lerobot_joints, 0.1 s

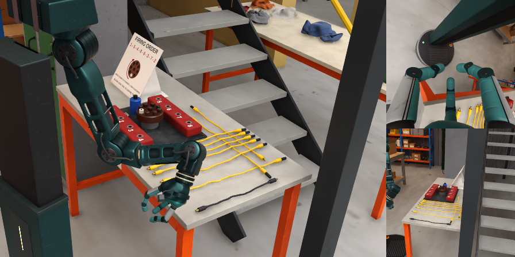R joints 64 13 94 -39 -111 -153, 128 -276 971, -35 51 -79, 49 82 31, 29, tips 0 -23 152, 20 11 152, -20 11 152. Torso joints 821. Base. Camera -705 -1090 1952, 68 54 -50, 65 -76 6
{"j1.pos": 63.9, "j2.pos": 13.3, "j3.pos": 93.6, "j4.pos": -38.9, "j5.pos": -111.3, "j6.pos": -153.4, "grip.pos": 20, "thumb_x.pos": 0.0, "thumb_y.pos": -23.1, "thumb_z.pos": 152.4, "index_x.pos": 19.7, "index_y.pos": 11.4, "index_z.pos": 152.1, "middle_x.pos": -19.7, "middle_y.pos": 11.4, "middle_z.pos": 152.1, "t1.pos": 821.4, "forward.pos": 0.0, "left.pos": 0.0, "turn_left.pos": 0.0}

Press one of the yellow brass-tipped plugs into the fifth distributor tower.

{"j1.pos": 63.8, "j2.pos": 13.3, "j3.pos": 93.7, "j4.pos": -38.9, "j5.pos": -111.4, "j6.pos": -153.3, "grip.pos": 20, "thumb_x.pos": 0.0, "thumb_y.pos": -22.7, "thumb_z.pos": 151.9, "index_x.pos": 20.0, "index_y.pos": 11.5, "index_z.pos": 152.2, "middle_x.pos": -20.0, "middle_y.pos": 11.5, "middle_z.pos": 152.2, "t1.pos": 821.4, "forward.pos": 1.7, "left.pos": 0.1, "turn_left.pos": 6.7}
